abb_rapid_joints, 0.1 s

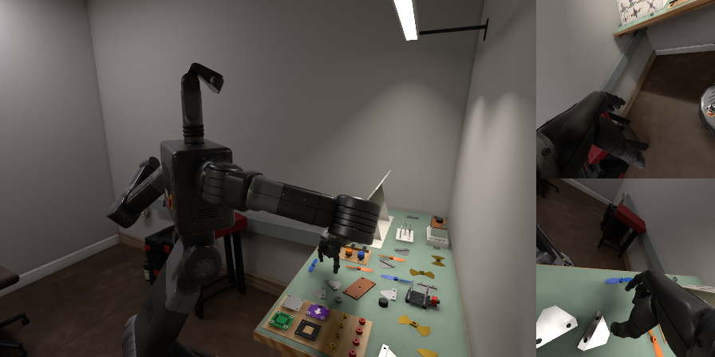R joints 80 53 -107 98 115 -42 -62, 403 -175 899, 0 0 -100, 3 100 0, 45, tips 15 6 124, 16 87 125, 6 44 74, -10 41 66, -21 39 60. L joints -49 6 93 124 89 -95 -50, -6 508 984, 0 0 -100, -100 0 0, 96, tips 15 12 123, 21 -106 124, 4 -106 125, -13 -107 122, -28 -104 102. Torso joints 381. Base. Camera -208 -907 1463, 43 86 -25, 89 -45 0
T_ROB_R: MoveAbsJ [79.9,53.0,-107.1,98.4,114.7,-41.8,-61.6], vmax, fine, tool0;
T_ROB_R: g_MoveTo 44.9;
T_ROB_R: Set_thumb [15.3,5.6,124.3];
T_ROB_R: Set_index [15.5,87.4,125.2];
T_ROB_R: Set_middle [5.8,43.5,74.4];
T_ROB_R: Set_ring [-9.8,40.6,66.1];
T_ROB_R: Set_little [-21.4,39.0,59.6];
T_ROB_L: MoveAbsJ [-49.3,6.3,93.0,123.7,88.9,-94.9,-50.1], vmax, fine, tool0;
T_ROB_L: g_MoveTo 96.0;
T_ROB_L: Set_thumb [15.1,12.0,123.1];
T_ROB_L: Set_index [21.1,-105.7,124.2];
T_ROB_L: Set_middle [4.0,-106.2,125.3];
T_ROB_L: Set_ring [-12.5,-106.9,121.5];
T_ROB_L: Set_little [-28.1,-104.4,102.2];
Set_torso [381.3];
Set_base [0.0,0.0,0.0];

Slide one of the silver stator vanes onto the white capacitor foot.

T_ROB_R: MoveAbsJ [79.4,59.0,-106.0,100.9,115.9,-44.6,-66.0], vmax, fine, tool0;
T_ROB_R: g_MoveTo 44.8;
T_ROB_R: Set_thumb [15.3,5.5,124.3];
T_ROB_R: Set_index [15.6,87.6,125.2];
T_ROB_R: Set_middle [5.8,43.5,73.7];
T_ROB_R: Set_ring [-9.9,40.9,66.2];
T_ROB_R: Set_little [-21.1,38.9,58.9];
T_ROB_L: MoveAbsJ [-49.3,6.2,93.1,123.6,89.0,-94.9,-50.2], vmax, fine, tool0;
Set_base [-0.1,0.0,0.0];
